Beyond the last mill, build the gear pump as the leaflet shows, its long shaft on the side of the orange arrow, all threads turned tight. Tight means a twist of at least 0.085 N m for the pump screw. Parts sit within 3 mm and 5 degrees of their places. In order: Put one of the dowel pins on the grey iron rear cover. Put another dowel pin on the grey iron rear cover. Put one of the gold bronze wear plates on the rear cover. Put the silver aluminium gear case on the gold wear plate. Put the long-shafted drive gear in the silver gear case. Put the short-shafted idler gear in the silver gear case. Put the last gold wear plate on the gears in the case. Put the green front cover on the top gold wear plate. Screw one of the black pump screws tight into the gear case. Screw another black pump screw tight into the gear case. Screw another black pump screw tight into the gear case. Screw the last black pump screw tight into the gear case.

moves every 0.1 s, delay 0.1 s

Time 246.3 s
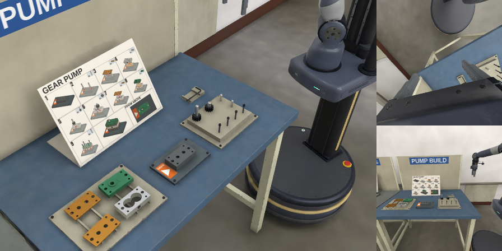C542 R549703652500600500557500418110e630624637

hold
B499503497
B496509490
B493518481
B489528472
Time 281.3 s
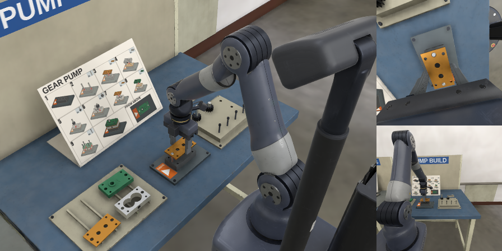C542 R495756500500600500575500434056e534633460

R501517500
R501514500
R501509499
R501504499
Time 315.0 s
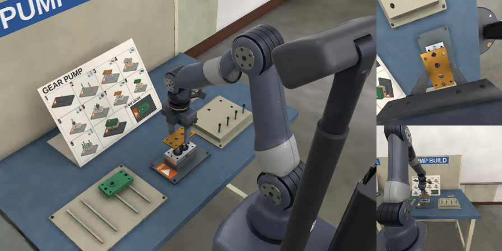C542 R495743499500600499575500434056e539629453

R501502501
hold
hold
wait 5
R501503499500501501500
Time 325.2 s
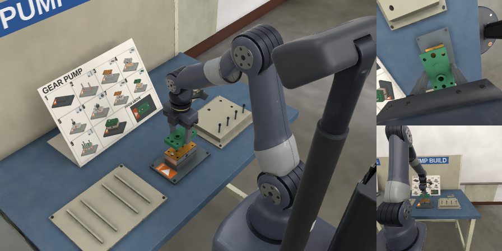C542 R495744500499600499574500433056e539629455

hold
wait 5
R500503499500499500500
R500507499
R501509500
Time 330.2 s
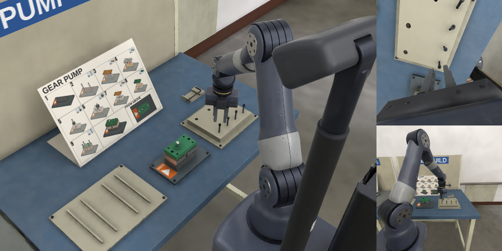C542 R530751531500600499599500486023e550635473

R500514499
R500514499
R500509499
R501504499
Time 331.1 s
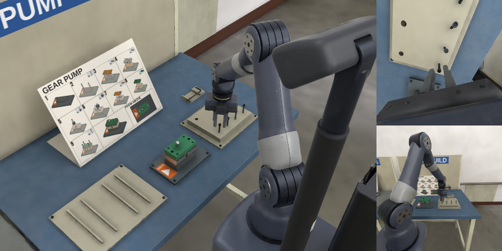C542 R530757531500600499599500486014e549637476

hold
hold
hold
R500491499
R500483499
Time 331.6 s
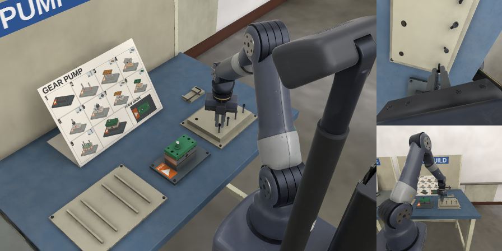C542 R530756530500600499599500486008e549637476

R501475500501498500500
R500470500500496500500
R498461497500493500500
R494456492500489500500
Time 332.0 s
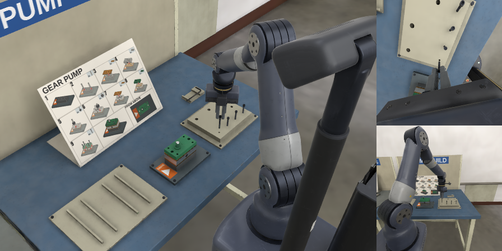C542 R530745530500600500600500491008e550633471

R483467480500485500500
R472483469499482500500
R466495462499481500500
R465499460499481500500
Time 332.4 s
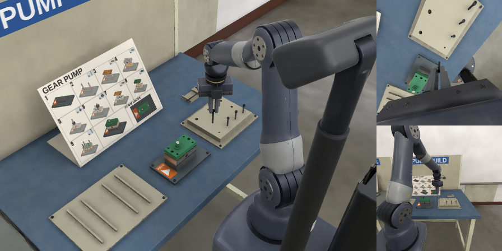C542 R519733519500600500598500518008e550627457

R466501461500482500500
R469503466500483501500
R479507477499487501500
R489511487499492501500
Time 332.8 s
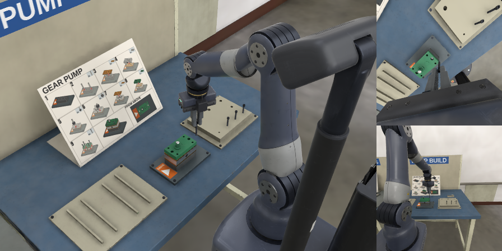C542 R506735505500600500591500541008e547626451

R496509495
R499503498500499500500
hold
hold
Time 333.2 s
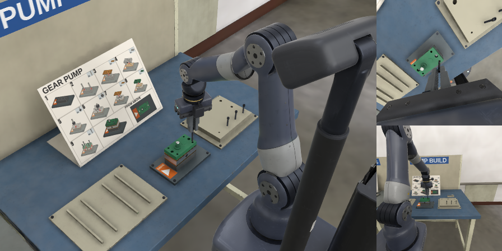C542 R505737503500600499590500544008e546627452

R501502501
R501504501
R501505500
R501504500
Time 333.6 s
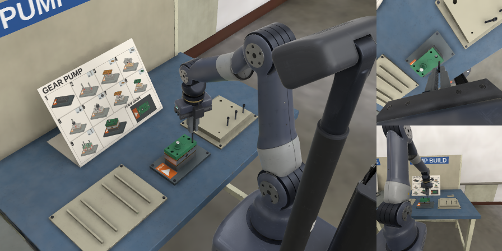C542 R505739503500600499590500544008e545627452

R500502500
hold
hold
R501500500
R501501500
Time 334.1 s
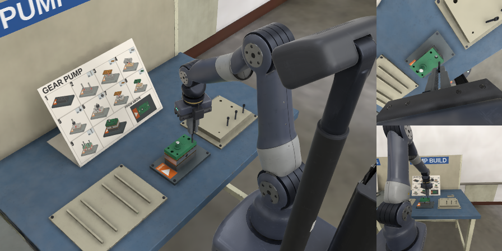C542 R505739503500600499590500544008e545627453

R501506500
R500511500
R500515500
R501517500
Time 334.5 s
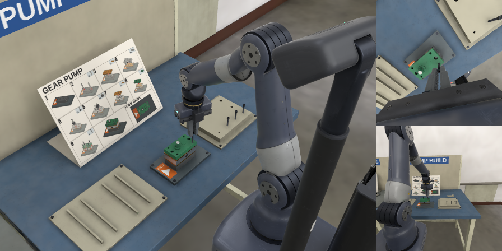C542 R505744503500600499590500544008e543628455

R501516500
R501514500
R500511499
R501508499
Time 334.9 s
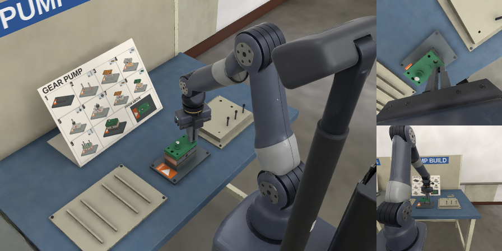C542 R505750504500600499590500544008e541630458

R501504500
hold
hold
R500500499500523500500
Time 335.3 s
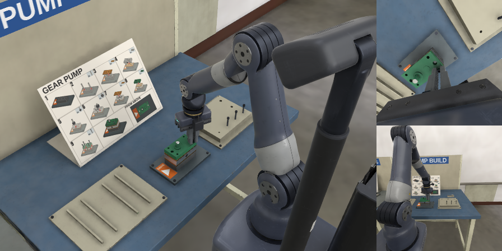C542 R506751504500600500590500544008e540631459

R500500499500546500500
R500500499500555500500
R500500499500556500500
R500500499501556500500
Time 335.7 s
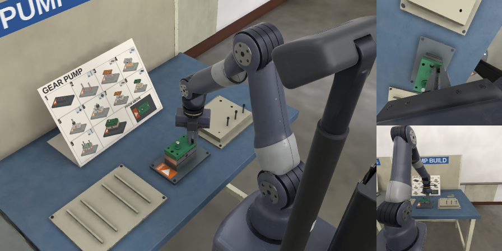C542 R505751504500600499596500470008e540631459

R500500499501556500500
R500500499500556500500
R500500499500556500500
R501500499500555500500
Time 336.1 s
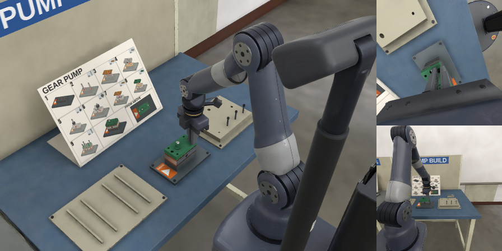C542 R505751504500600500542500409008e540631459

R501500499500555501500
R501500499500556501500
R501500499500556500500
R501500499500556500500
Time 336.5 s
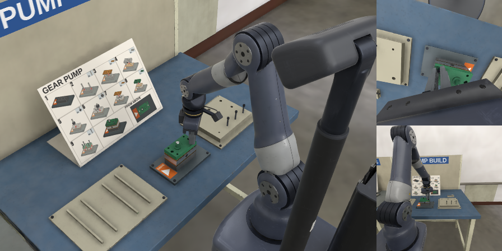C542 R505751504499600501471500404008e540631459

R501500498500555500500
R501499498500556500500
R501499498500557500500
R501499498500556500500
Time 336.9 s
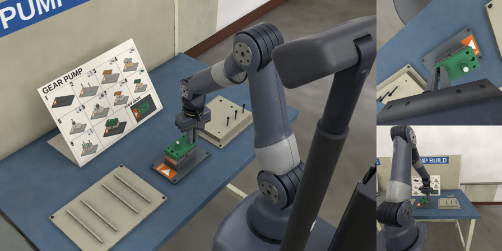C542 R505751504500600501409500458008e540631459

R500499498500555500500
R500499498500555500500
R500499498500556500500
R500499498500556501500
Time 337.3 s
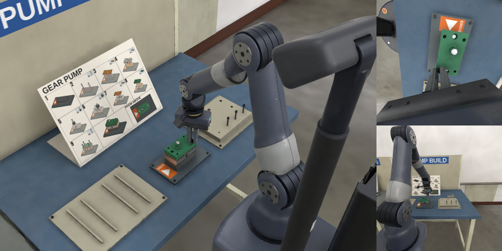C542 R506751504501600501412500548008e540631459

R500499498500555501500
R499499498500555501500
R499499498500556500500
R499499498500556500500
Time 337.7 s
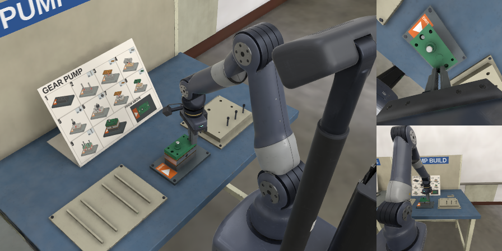C542 R506751504501600500477500597008e540631459

R499499499500556501500
R499499499500555501500
R499499499501552500500
R499499499501532500500
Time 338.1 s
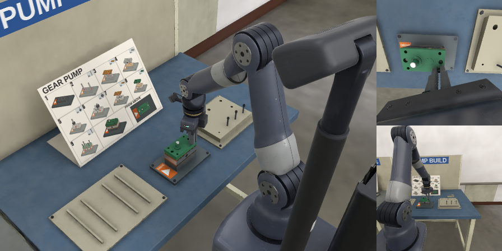C542 R506751504501600500555500584008e540631459

hold
R499499499500502501500
hold
hold
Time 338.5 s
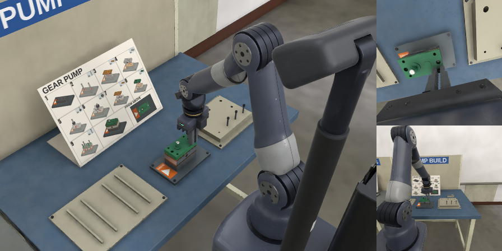C542 R506752504501600500564500577008e540631459

R499499499500476500510
R499499499499453500506
R499499499499444501500
R501499501500443501500
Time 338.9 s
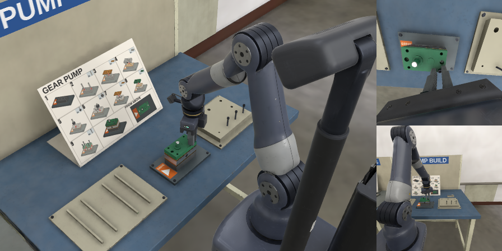C542 R505751503501600500514500599014e540631459

R501499501500444500500
R500499500500445500500
R500500500499445500500
R501500500499444500500
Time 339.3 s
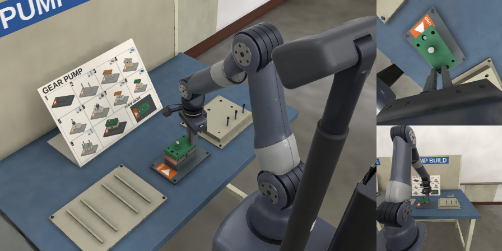C542 R505751504501600500445500583014e540631459

R501500500500444500500
R501499499500445501500
R501499500499444500500
R501499500500444500500
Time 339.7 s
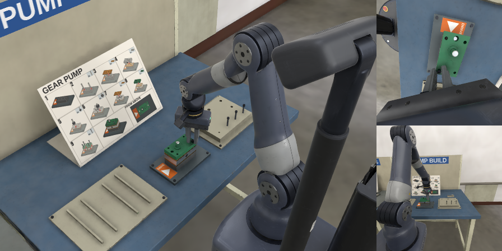C542 R505751504500600501401500514014e540631459

R500500500500445500500
R500500500500445500500
R500500500499445500500
R501499499499444500500
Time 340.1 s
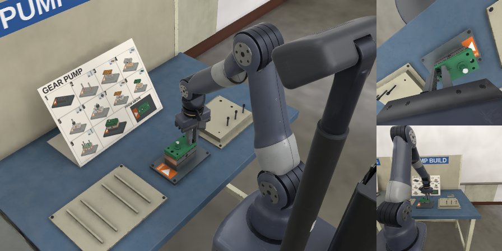C542 R505751504500600500430500429014e540631459

R501499500500444500500
R501499500500444500500
R500500500500444500500
R500500500500445500500
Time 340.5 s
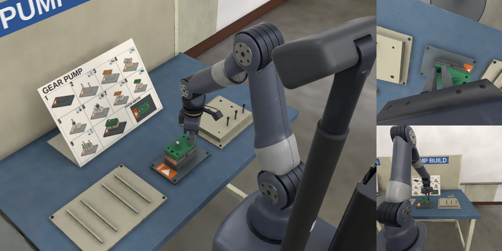C542 R505751504500600500496500400014e540631459

R500499499500444500500
R501499499499445500500
R501499500499444500500
R501500500500444501500
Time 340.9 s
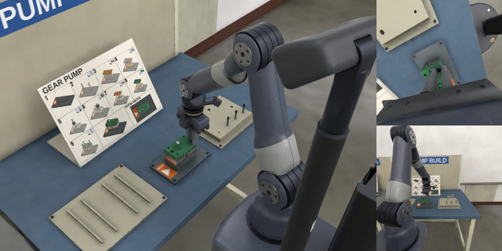C542 R505751504500600499571500430014e540631459

R501500500500445501500
R501499500500444500500
R500499500500445500500
R500499499500451500486
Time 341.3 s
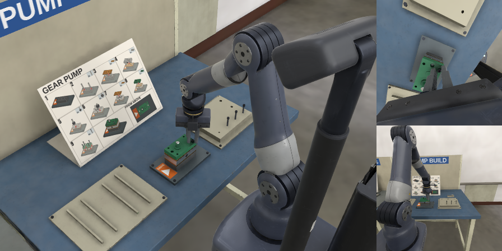C542 R505751504500600500599500516014e540631459

R501500500500490500500
R501500500500532500500
R500500500500553500500
R500500500500557500500
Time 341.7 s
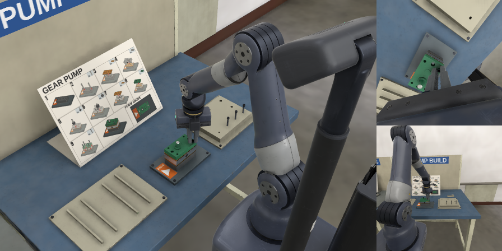C542 R505751504500600499600500502009e540631459

R500500500501556500500
R500500500501556500500
R500500500500556500500
R500500499500555500500
